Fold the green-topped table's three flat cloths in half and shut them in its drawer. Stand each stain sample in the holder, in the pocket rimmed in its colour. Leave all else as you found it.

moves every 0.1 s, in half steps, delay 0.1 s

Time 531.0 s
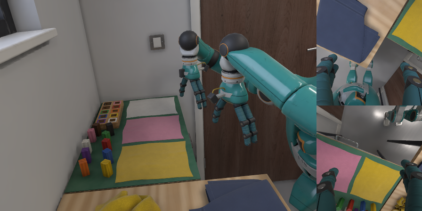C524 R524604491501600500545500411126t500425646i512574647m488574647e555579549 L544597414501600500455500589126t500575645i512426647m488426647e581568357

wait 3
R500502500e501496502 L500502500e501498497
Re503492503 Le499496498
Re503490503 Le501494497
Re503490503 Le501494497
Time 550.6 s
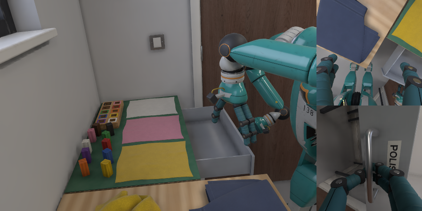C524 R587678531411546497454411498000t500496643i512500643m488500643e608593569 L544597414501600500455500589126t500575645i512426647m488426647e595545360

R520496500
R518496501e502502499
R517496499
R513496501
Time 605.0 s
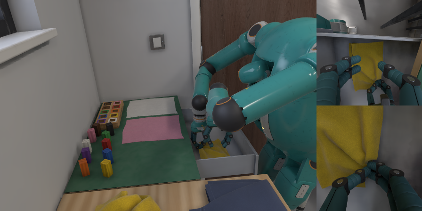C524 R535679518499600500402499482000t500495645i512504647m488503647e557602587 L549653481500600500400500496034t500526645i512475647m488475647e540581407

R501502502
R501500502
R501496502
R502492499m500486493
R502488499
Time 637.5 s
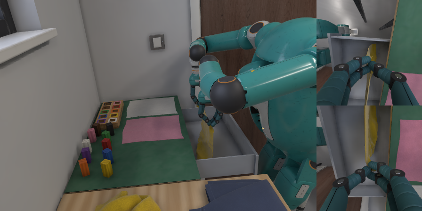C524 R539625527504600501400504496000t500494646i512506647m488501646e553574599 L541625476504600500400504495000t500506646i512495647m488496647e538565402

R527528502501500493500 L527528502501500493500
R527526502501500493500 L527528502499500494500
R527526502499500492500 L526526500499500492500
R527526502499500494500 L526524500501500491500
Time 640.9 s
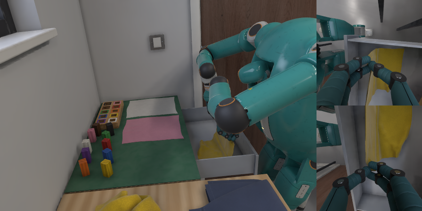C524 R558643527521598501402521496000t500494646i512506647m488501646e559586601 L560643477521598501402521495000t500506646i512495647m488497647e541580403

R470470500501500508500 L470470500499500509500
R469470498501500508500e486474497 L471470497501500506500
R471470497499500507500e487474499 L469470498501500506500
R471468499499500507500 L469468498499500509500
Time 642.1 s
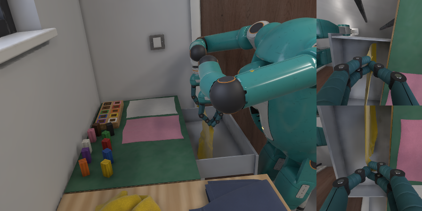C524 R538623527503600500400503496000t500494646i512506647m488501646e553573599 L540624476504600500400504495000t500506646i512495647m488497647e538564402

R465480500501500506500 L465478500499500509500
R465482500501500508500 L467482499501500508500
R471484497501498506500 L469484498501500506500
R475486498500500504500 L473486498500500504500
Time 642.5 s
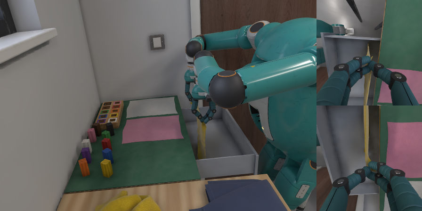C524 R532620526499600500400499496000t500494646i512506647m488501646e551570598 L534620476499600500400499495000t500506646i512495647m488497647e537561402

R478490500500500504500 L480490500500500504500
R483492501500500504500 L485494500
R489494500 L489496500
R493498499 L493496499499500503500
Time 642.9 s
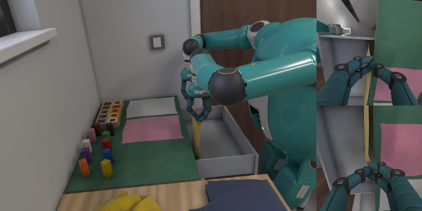C524 R527617526495600500400495496000t500494646i512506647m488501646e550569597 L529617476496600500400496496000t500506646i512495647m488497647e537559402

R496500500 L496498500
hold
hold
hold
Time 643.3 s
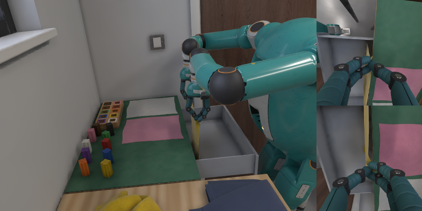C524 R526617526495600500400495496000t500494646i512506647m488501646e550569597 L528617476495600500400495496000t500506646i512495647m488497647e537558402

hold
hold
hold
hold
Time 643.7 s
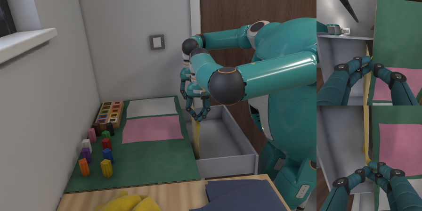C524 R526617526495600500400495496000t500494646i512506647m488501646e550569597 L528617476495600500400495496000t500506646i512495647m488497647e537558402

hold
hold
hold
hold
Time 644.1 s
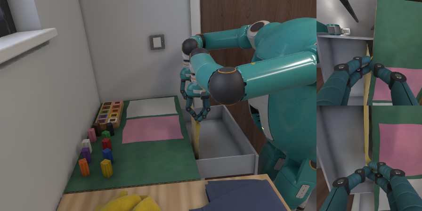C524 R526617526495600500400495496000t500494646i512506647m488501646e550569597 L528617476495600500400495496000t500506645i512495647m488497647e537558402

hold
hold
hold
hold
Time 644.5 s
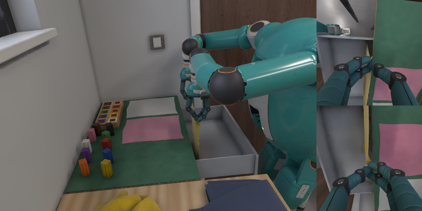C524 R526617526495600500400495496000t500494646i512506647m488501646e550569597 L528617476495600500400495496000t500506645i512495647m488497647e537558402

hold
hold
hold
R564508503500500489500 L564508503502500488500
R626520505500500478500 L626520505502500475500
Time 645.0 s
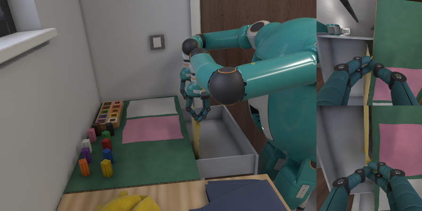C524 R526617526495600500400495496000t500494646i512506647m488501646e550569597 L528617476495600500400495496000t500506645i512495647m488497647e537558402

R639544506502500473500 L641542505501500471500
R617566505501500471500 L619564504501500471500e505554507
R590588503502500473500 L590586503500500474500e511568506
R567598504501500478500 L566596502500500478500e517574504
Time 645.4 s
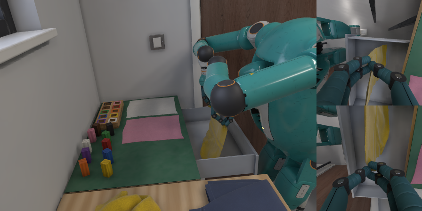C524 R555628528515599501401515496000t500494646i512506647m488501646e555575601 L557628477515599501401516496000t500506646i512495647m488497647e538567403

R551596502499500483500 L551596502502500484500e518572501
R538584501499500487500 L538586501502500488500
R525562502501500493500 L524562501501500491500
R513540501 L513540501
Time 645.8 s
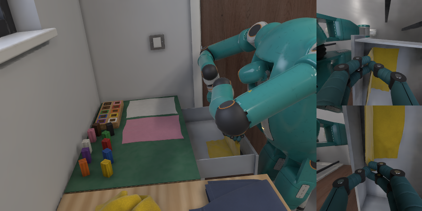C524 R565647528526596501404526496000t500494646i512506647m488501646e561587601 L567647478526596501404526496000t500506646i512495647m488497647e541582403

R506520499 L506520499
R503506501 L502506499
hold
hold
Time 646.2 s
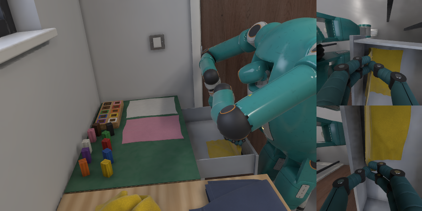C524 R566650528527596502404527496000t500494646i512506647m488501646e562590601 L568650478527596501404527496000t500506646i512495647m488497647e543586403

hold
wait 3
R500504500 L500504500
R501508502 L499508503501502502500
R503514503499500503500 L499514503500502504500
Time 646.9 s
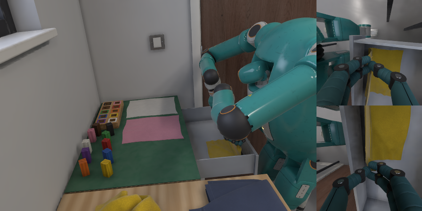C524 R566651528527596502404527496000t500494646i512506647m488501646e562590601 L568651478527596501404527496000t500506646i512495647m488497647e543586403

R502516504 L496518502501500506500
R499520503499500507500 L492520501499500509500
R492522501500500511500 L489522500499500509500
R487524501499500513500 L485524500500500511500
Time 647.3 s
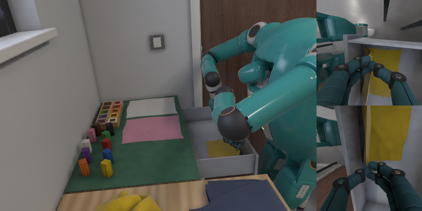C524 R566655529523597501403523496000t500494646i512506647m488501646e564592602 L567655478522597501403522496000t500506646i512495647m488497647e543587404

R485524500499500513500 L483524501499500513500
R483524501499500513500 L482524499500500515500
R480524500500500515500 L482524499500500515500
R482524499500500515500 L482522499500500515500
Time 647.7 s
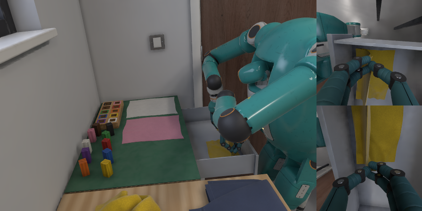C524 R563659529514599500401514496000t500494646i512506647m488501646e566594602 L564659478514599501401514496000t500506645i512495647m488497647e544589405

R485522500500500515500 L483522501500500515500
R485522500500500515500 L485522500500500515500
R485522500499498513500 L485522500500500515500
R484522498499498513500 L484522498500500515500
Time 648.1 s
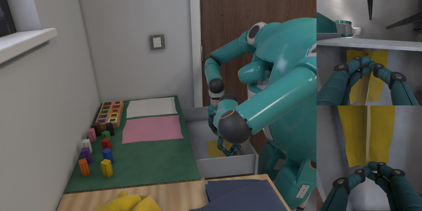C524 R559665528502600500400502496000t500494646i512506647m488501646e568596602 L560665478502600501400502496000t500506645i512495647m488497647e544591406

R482522499500500515500 L482522499499500513500
R483522501498500516500 L482522499497500514500
R483522501498500516500 L482522499500500515500
R483522501500500515500 L482522499500500515500
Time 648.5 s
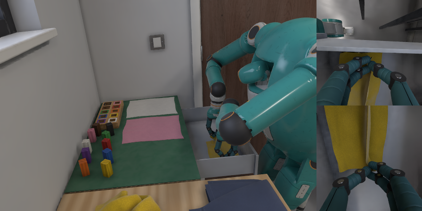C524 R555669528493600499400493495000t500494646i512506647m488501646e570598602 L556669478493600500400493496000t500506645i512495647m488496647e545593407

R482522499499500513500 L482522499500500515500
R485520500498500512500 L485520500499500513500
R489520500500500511500 L488520498499500509500
R496518500 L496518500501500506500e502504506
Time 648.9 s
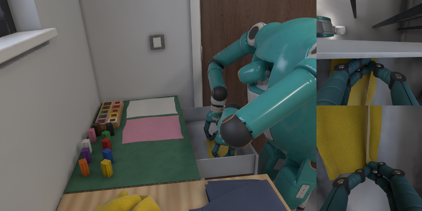C524 R551674528482598499402482496000t500494646i512506647m488501646e572601601 L552674478482598499402482496000t500506645i512495647m488496647e546595408

R500516500500500504500 L500516500
R501512502 L500510500
R503508501 L502508499
L502504499
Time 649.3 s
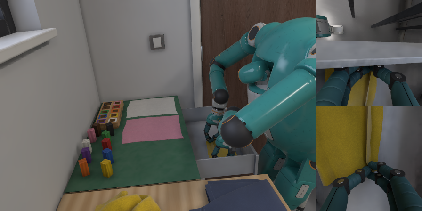C524 R551677528479598499402479496000t500494646i512506647m488501646e573603601 L552677478480598500402480496000t500506645i512495647m488496647e547596409

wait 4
Rt500516491i500488494m500491495 Lt500485492i500512494m500511494
Rt500504496i500498497m500502498 Lt500497496i500502497m500501497
Rt500490499i500509499m500514500 Lt500510499i500490499m500489499
Rt500485500i500513500m500518501 Lt500515501i500487500m500485501
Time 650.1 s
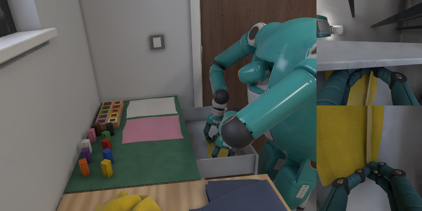C524 R551677528479598499402479496000t500494645i512507646m488503645e574603601 L552678478480598500402480496000t500506644i512494646m488495646e547597409

Rt500485501i500513501m500516502 Lt500516502i500486501m500484501
Rt500492501i500507501m500509501 Lt500508501i500492501m500492501
Rm500503500 Lt500502500i500497500
hold
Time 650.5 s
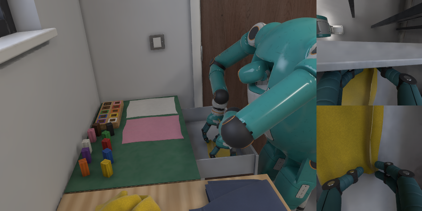C524 R551677528479598499402479496023t500479646i512519647m488520647e574603601 L552678478480598500402480496024t500521646i512480647m488480647e547597409

L500498500
hold
R500498500 L500498500
R500496500e493494499 L500496500
R500496500
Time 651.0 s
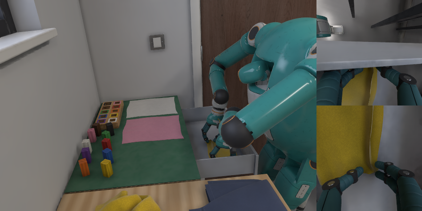C524 R551677528479598499402479496023t500479646i512520647m488520646e574603601 L552677478480598500402480496023t500521646i512480647m488480647e547597409

R500496500 L500496500
R500496500 L501494502
R500494500 L501492502
R500490500 L500492500
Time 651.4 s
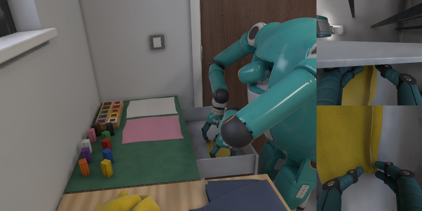C524 R551677528479598499402479496023t500479646i512520647m488520646e573602601 L552677478480598500402480496023t500521646i512480647m488480647e546596409

R500488500 L500490500
R499486498 L498488501
R499488498501500497500 L499486503
R497484497 L500484504499500498500
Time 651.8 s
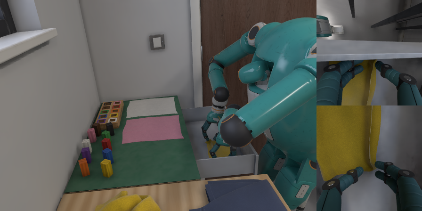C524 R551674528479598499402479496023t500479646i512520647m488520646e572601601 L552674478480598500402480496023t500521646i512480647m488480647e546595409

R495478493501500497500 L499478509
R496470491500500496500 L498470512498498496500
R495464487499500494500 L497464512498498494500
R492460491 L495460513499500494500
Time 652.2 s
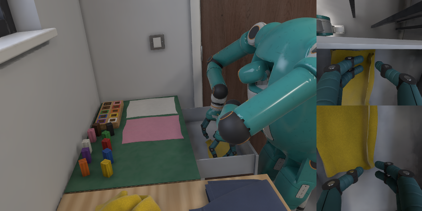C524 R550669527482598499402482495023t500479646i512520647m488520646e570600601 L552669480481598499402481496023t500521646i512480647m488480647e545593410

R488460492500500496500 L491460510500500496500
R487460495499500494500 L489458505500500496500
R485458495499502494500 L486458504500500496500e487468499
R484458498500502496500 L484460503500500496500
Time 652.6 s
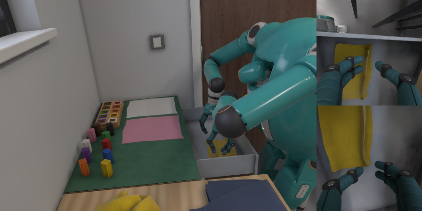C524 R548661525486599499401486495023t500479646i512520647m488520646e565596600 L550661482485599499401485496023t500521646i512480647m488480647e542588411

R482458499500500496500 L483460501500500496500
R483460501500500496500e478470499 L484460498500500496500
R484460498500500496500 L484460498500500496500
R484464498500500496500 L485464500500500496500
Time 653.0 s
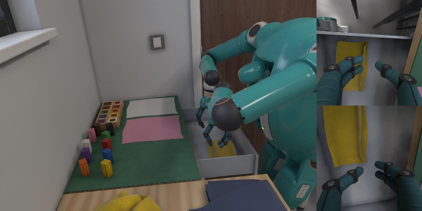C524 R545652525489599499401489496023t500479646i512520647m488520646e561591599 L547652482488599499401488496023t500521646i512480647m488480647e540582410

R488470498 L487470501498500496500
R492480501501500497500 L491478499
R494486501 L494486501
R496492500 L497492499
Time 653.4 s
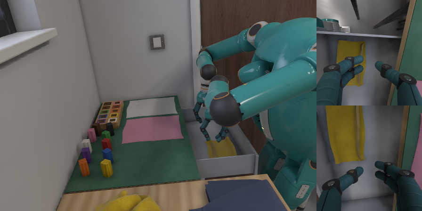C524 R542645525491600500400491496023t500479646i512520647m488520646e558587599 L544645482490600499401490496023t500521646i512480647m488480647e539578409

hold
hold
hold
R493496499 L496498500502498499500
R486492497500498500500 L488492498
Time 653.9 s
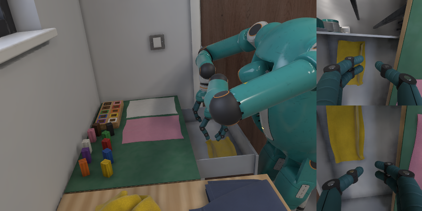C524 R542644525492600500400492496023t500479646i512520647m488520646e558587599 L544644481491600499401490496023t500521646i512480647m488480647e539577409

R479486496 L481486497501498497500
R472482495499496498500 L474482496499496498500
R462476492499496498500 L466478493499496498500
R453472492502496499500 L459472491502496499500
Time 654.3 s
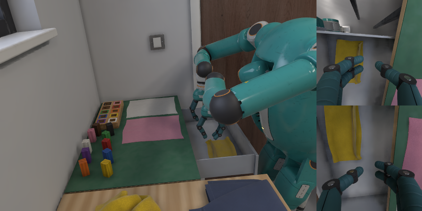C524 R537642524492600500401492494023t500479646i512520647m488520646e556585598 L540642481492600499401492494023t500521646i512480647m488480647e538575407

R443468489502494499500 L452470490502494499500
R438470487499492498500 L447470488501494497500
R435476484499492498500 L444474487501494497500
R431482481500494500500 L441482484502494499500
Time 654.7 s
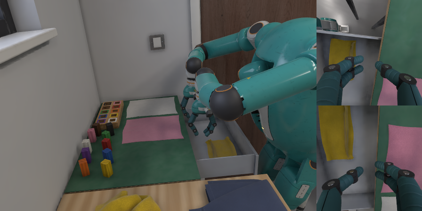C524 R526636521493600500401493490023t500479646i512520647m488520646e550581594 L530636479493600500401493490023t500521646i512480647m488480647e538571405

R430490480500494500500 L439492480500494500500
R430496478500494500500 L440496477499494498500
R429498476500494500500 L440498477501492497500
R431500475500494500500 L438500476500492500500
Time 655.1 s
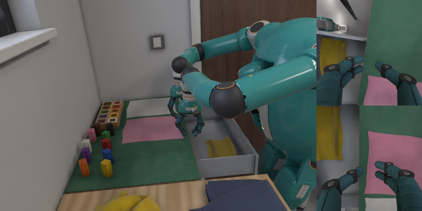C524 R513633518494600499401494485023t500479646i512520647m488520646e544579586 L519633475494600500401494486023t500521646i512480647m488480647e538568403

R431500475499494498500 L438502476500494500500
R429500476499494498500 L438500476500494500500
R429498476500494500500 L438500476499494498500
R431500475500494500500 L440500477499494498500
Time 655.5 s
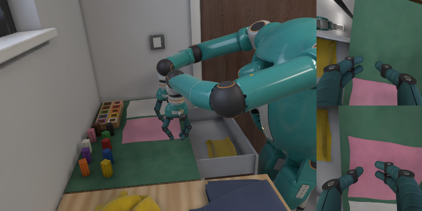C524 R496633511496600499402496480023t500479646i512520647m488520646e538578575 L504633469496600500402496480023t500521646i512480647m488480647e538568402

R438500476500494500500 L446500480500494500500
R446500481501494502500 L454498483
R457498486501496502500 L464498487500496500500
R467498488500498500500 L472500490
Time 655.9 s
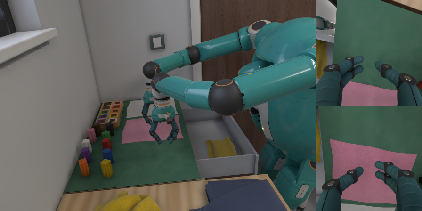C524 R482633507497600499403497476023t500479646i512520647m488520646e534576563 L493633465497600499403497476023t500521646i512480647m488480647e537567405

R477500492500498500500 L479500492500498500500
R485500495 L487500495
L495500498
hold
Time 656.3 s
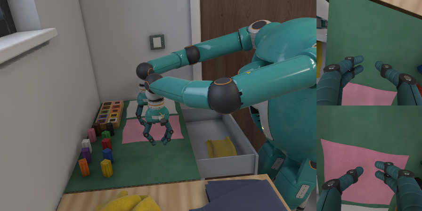C524 R477633505497600499403497475023t500479646i512520647m488520646e532575558 L488633463497600499403497475023t500521646i512480647m488480647e537567406

R500500500
hold
B500500499
B501496489
B501489472
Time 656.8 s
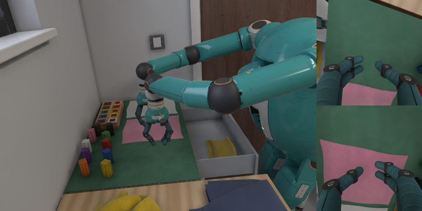C524 R477633505497600499403497475023t500479646i512520647m488520646e532575558 L488633463497600499403497475023t500521646i512480647m488480647e537567406

B502481455
B502477446
B502477445
B502481453
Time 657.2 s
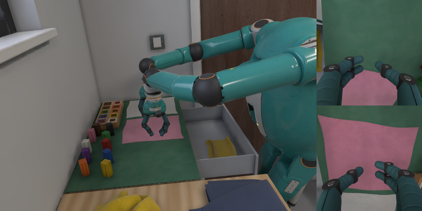C524 R479633528497600500401497486023t500479646i512520647m488520646e540575574 L485633485497600500401497486023t500521646i512480647m488480647e527567423

B501488469
hold
hold
hold
